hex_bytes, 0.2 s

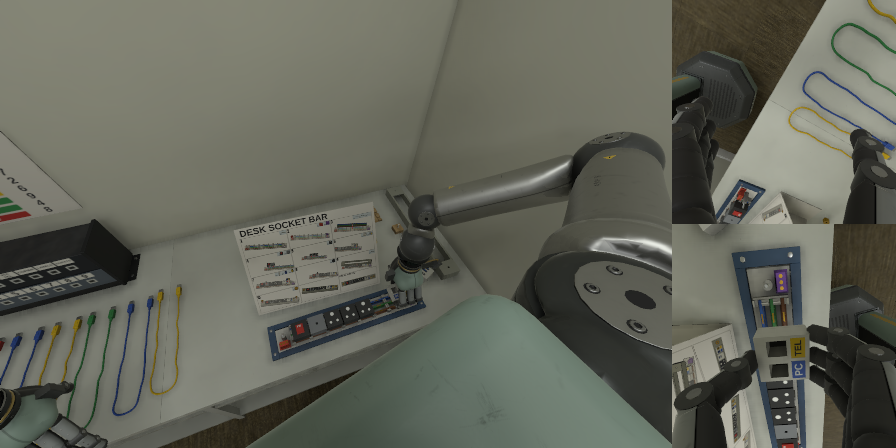R 185 707 339, 1 100 -1, 31 -1 -95, 43, tips 0 -31 144, 23 29 146, 0 29 146, -23 29 147. L -504 628 33, 1 100 0, -71 1 70, 126, tips 0 76 145, 23 -74 147, 0 -74 147, -23 -74 147. Base. Head -30 50. Camera 839, 0 77 64, 100 0 0

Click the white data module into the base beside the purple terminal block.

85C78793380D7F87F3C6E800800800800800800800800800800800800800800800800800800000800800800800800800800800800800800800800800800800800
